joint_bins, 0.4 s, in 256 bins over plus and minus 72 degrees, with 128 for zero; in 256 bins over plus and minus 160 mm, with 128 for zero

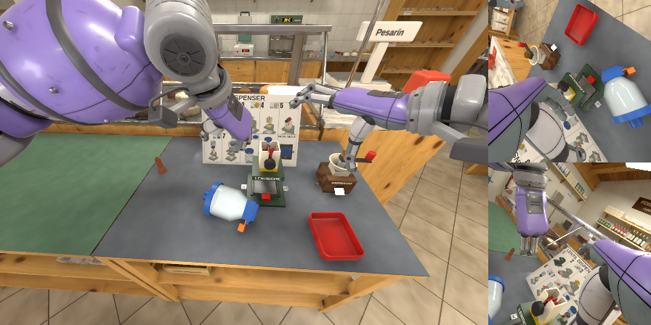R joints 74 71 -25 135 -102 53 -160, 460 -149 317, 35 31 -88, 67 57 47, 96, tips 15 -36 106, 21 130 107, 4 131 108, -13 131 104. L joints 123 33 -73 116 75 -90 -18, 491 54 286, 50 42 -75, -11 90 43, 50, tips 15 -14 125, 24 -79 125, 7 -79 125, -10 -40 66. Torso joints 409. Base. Head 0 41. Camera 178 0 497, 75 0 -66, 0 -100 0

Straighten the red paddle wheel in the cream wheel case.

128 128 128 128 128 128 128 255 128 128 128 128 128 128 128 128 128 128 128 128 123 105 103 131 87 135 128 134 128 128 128 128 128 128 128 128 128 128 128 128 129 128 128 128 128 128
